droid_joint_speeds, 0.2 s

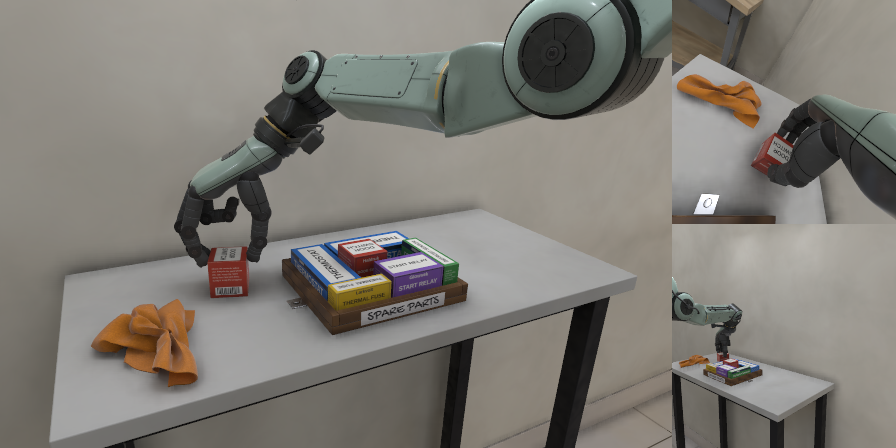R joints 3 34 55 34 -68 -62, 740 79 61, 2 2 -100, 61 79 3, 50, tips 19 20 149, 31 89 150, 8 89 151, -13 49 79. Torso joints 786. Camera 186 427 339, 65 -67 -35, -71 -70 1

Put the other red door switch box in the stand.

[0.01, -0.01, 0.06, -0.01, -0.03, 0.04, 0.70, 0.005, 0.029, -0.006, -0.002, -0.005, -0.002, 0.000, -0.006, -0.004, 0.000, 0.000, -0.014, 0.000]
